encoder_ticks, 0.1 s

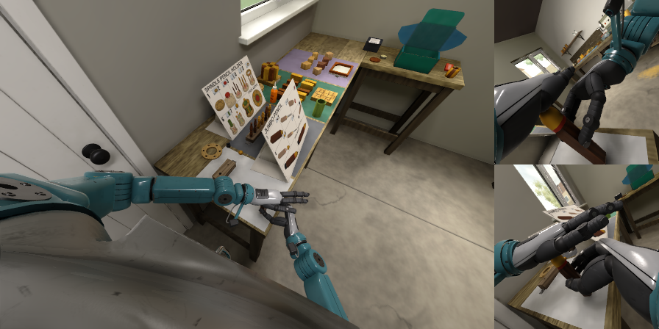R joints -3 0 -30 74 126 -21 -53, 368 85 70, 10 98 -20, 99 -9 5, 17, tips 14 29 124, 23 61 125, 6 61 125. L joints 27 40 -69 99 55 -9 -19, 384 38 69, 23 -40 -89, -44 77 -46, 30, tips 55 -104 74, 26 -143 97, 4 -153 102. Torso joints 419. Base. Head 25 53. Camera 102 31 668, 54 25 -80, 42 -91 0
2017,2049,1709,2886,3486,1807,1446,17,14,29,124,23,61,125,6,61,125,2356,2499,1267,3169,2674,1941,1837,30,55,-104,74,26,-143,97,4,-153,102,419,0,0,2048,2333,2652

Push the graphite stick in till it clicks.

2017,2051,1707,2890,3486,1810,1449,3,17,50,117,22,49,121,5,53,121,2376,2498,1225,3146,2703,1979,1823,30,55,-104,74,27,-144,97,4,-153,102,419,0,0,2048,2332,2651
